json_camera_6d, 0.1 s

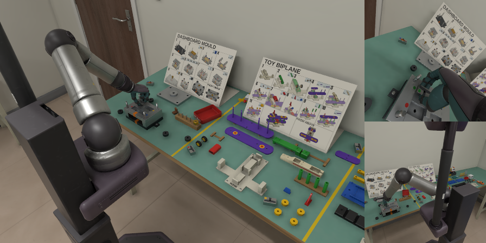R -210 -100 1525, 9 76 65, 69 -52 51, 18, tips 15 31 123, 24 64 125, 6 64 125, -10 43 56, -22 42 51. Base. Camera 941, -8 -77 -63
{"arm": {"position": [-0.210, -0.100, 1.525], "rotation": [-0.720, -0.401, 0.566, 0.688, -0.517, 0.509], "gripper": 0.018, "thumb": [0.015, 0.031, 0.123], "index": [0.024, 0.064, 0.125], "middle": [0.006, 0.064, 0.125], "ring": [-0.010, 0.043, 0.056], "little": [-0.022, 0.042, 0.051]}, "base": [0.000, 0.000, 0.000]}

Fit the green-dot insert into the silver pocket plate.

{"arm": {"position": [-0.211, -0.098, 1.526], "rotation": [-0.720, -0.397, 0.569, 0.687, -0.519, 0.508], "gripper": 0.022, "thumb": [0.016, 0.028, 0.123], "index": [0.025, 0.067, 0.125], "middle": [0.007, 0.067, 0.125], "ring": [-0.010, 0.043, 0.056], "little": [-0.021, 0.041, 0.051]}, "base": [0.000, 0.000, 0.000]}
